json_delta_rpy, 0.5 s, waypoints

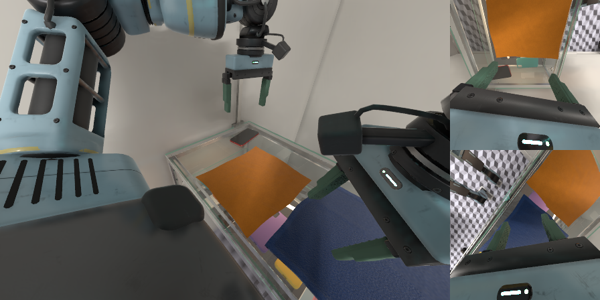R 346 57 187, 2 25 -97, 60 77 21, 66. L 484 353 234, -1 0 -100, -97 24 1, 106. Base. Camera 166 67 386, 52 61 -60, 77 -64 0

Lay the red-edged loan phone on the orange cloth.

{"right": {"position": {"x": -7.5, "y": -5.6, "z": -28.6}, "rotation": {"roll": 6.7, "pitch": 7.4, "yaw": -18.9}, "grip": 0.46}, "left": {"position": {"x": 78.0, "y": 35.3, "z": -41.2}, "rotation": {"roll": 0.0, "pitch": -0.4, "yaw": 41.6}, "grip": 0.94}}
